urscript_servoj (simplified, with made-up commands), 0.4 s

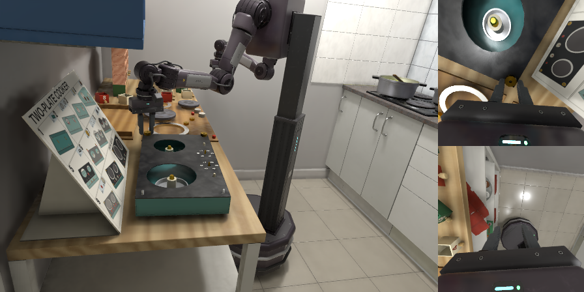R joints 8 -5 17 103 -22 -110 -137, 467 -280 99, 0 0 -100, -62 -78 0, 46. L joints 8 18 74 83 -14 -103 -91, 226 675 79, 0 0 -100, 50 87 0, 27. Torso joints 866. Base. Camera -480 1482 496, 41 -82 -40, -87 -48 10
right: servoj([0.1352, -0.0945, 0.2889, 1.7921, -0.3824, -1.9196, -2.3856])
right: rq_move(149)
left: servoj([0.1468, 0.3191, 1.2966, 1.4399, -0.2506, -1.7957, -1.5835])
left: rq_move(193)
set_torso([0.866])
set_base([0.000, 0.000, 0.0000])

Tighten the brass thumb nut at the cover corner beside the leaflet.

right: servoj([0.1365, -0.0942, 0.2894, 1.7895, -0.3823, -1.9189, -2.3862])
left: servoj([0.1427, 0.3175, 1.3108, 1.4458, -0.2553, -1.7966, -1.5927])
set_base([0.000, 0.000, 0.0011])
